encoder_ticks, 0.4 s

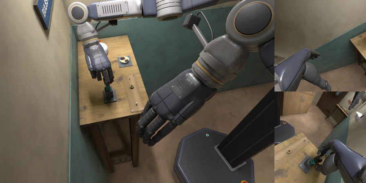R joints 42 67 -53 29 83 -99 -110, 544 -373 120, 0 1 -100, -5 100 1, 29, tips 15 25 124, 24 69 126, 6 69 125, -10 40 66, -21 39 59. L joints 6 82 -78 93 45 -98 79, 491 -51 274, 0 0 -100, -100 0 0, 96, tips 15 12 123, 21 -106 124, 4 -106 125, -13 -107 122, -28 -104 102. Torso joints 692. Base. Camera 628 101 619, -26 -57 -78, -91 42 0
2523,2814,1441,2379,2992,916,797,29,15,25,124,24,69,126,6,69,125,-10,40,66,-21,39,59,2112,2977,1164,3109,2557,937,2948,96,15,12,123,21,-106,124,4,-106,125,-13,-107,122,-28,-104,102,692,0,0,2048

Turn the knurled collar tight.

2534,2805,1442,2402,2987,926,823,19,15,29,124,24,62,126,6,64,125,-10,40,66,-21,39,59,2112,2976,1164,3109,2557,937,2947,96,15,12,123,21,-106,124,4,-106,125,-13,-107,122,-28,-104,102,692,0,0,2048
